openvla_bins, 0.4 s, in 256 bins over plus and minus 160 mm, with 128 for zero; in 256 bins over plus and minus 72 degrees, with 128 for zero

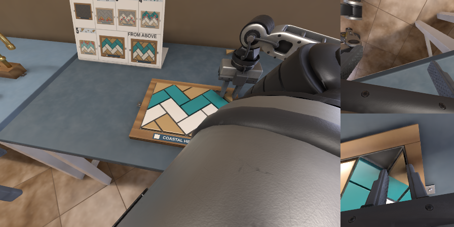R 209 -71 510, 0 60 80, 98 15 -11, 30. L -343 120 293, 0 60 80, -73 -55 41, 110. Base. Head -49 53. Camera 405, 0 -61 -80

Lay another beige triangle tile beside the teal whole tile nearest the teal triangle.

128 130 132 128 128 128 0 128 128 128 128 128 128 255 128 128 128 128 128
